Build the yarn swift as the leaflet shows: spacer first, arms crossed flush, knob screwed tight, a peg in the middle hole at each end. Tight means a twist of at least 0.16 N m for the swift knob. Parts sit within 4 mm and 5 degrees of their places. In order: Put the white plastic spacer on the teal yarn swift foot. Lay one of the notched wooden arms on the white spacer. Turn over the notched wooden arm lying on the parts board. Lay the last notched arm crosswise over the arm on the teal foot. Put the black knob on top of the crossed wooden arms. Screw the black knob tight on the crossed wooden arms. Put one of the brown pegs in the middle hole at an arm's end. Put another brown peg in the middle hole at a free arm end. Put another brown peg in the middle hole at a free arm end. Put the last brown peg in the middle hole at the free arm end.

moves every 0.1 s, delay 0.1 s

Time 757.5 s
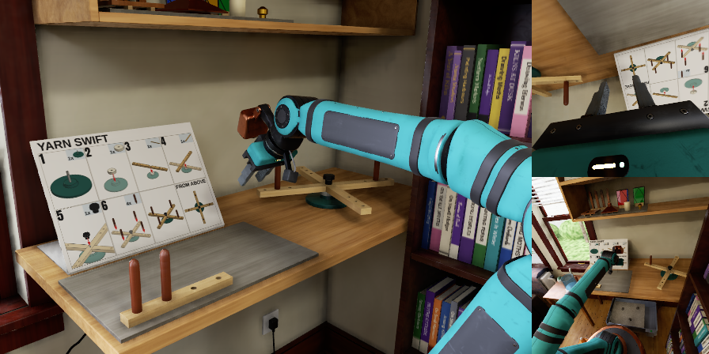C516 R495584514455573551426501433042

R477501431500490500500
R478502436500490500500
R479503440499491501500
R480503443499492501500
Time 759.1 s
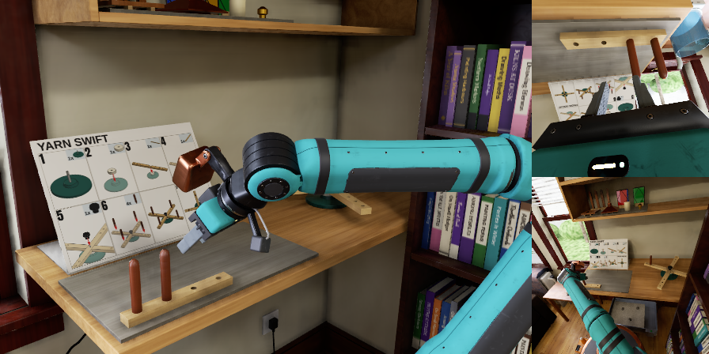C516 R471593442441571537449502414042

hold
R493505498
hold
hold
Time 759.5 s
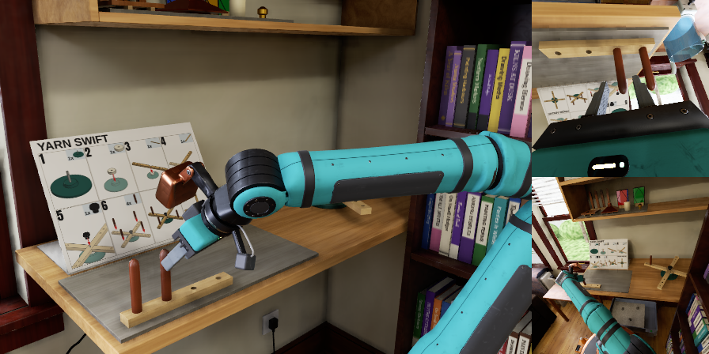C516 R466598439440572536450501413042

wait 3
R499500499
hold
hold
R495504502500501500500
R490509505
R485513509500502500500
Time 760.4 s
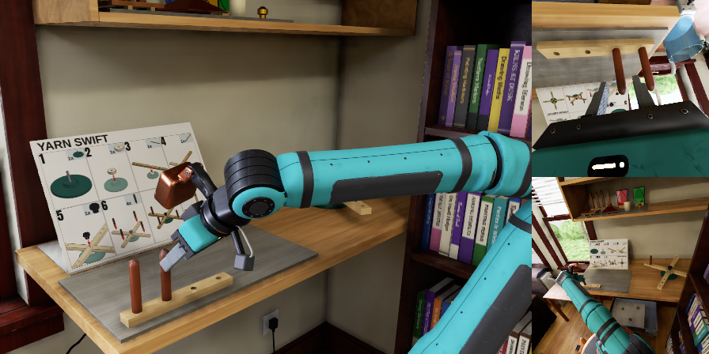C516 R465598439440572535450501413042

R483515510
R484514510
R486512508
R491508506
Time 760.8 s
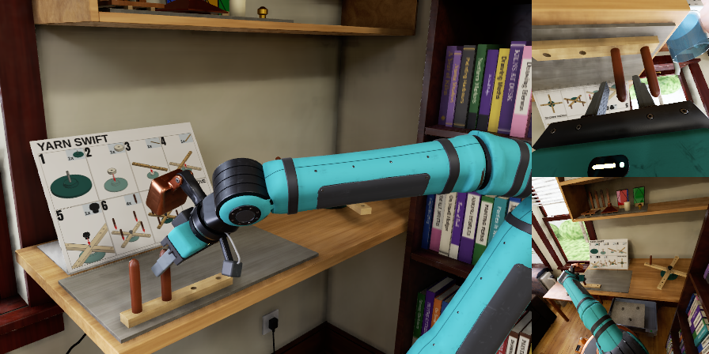C516 R460603442441572536449501414042

hold
hold
hold
hold
